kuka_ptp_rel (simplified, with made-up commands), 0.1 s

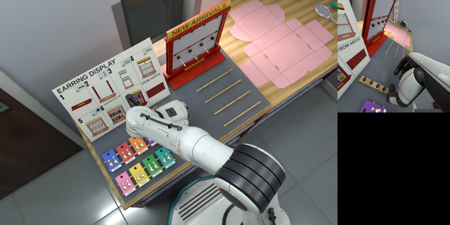R joints -16 22 115 -62 73 116, 549 -6 96, 6 -1 -100, -6 -100 0, 21, tips 24 37 155, 24 97 157, 9 62 105, -14 57 94, -30 55 84. Torso joints 573. Base. Camera 259 200 1096, 30 -20 -93, -56 -83 0

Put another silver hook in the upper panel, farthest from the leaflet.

PTP_REL {A1 -0.78, A2 1.18, A3 -0.89, A4 -0.76, A5 1.51, A6 -1.32}
GRIP(20.7)
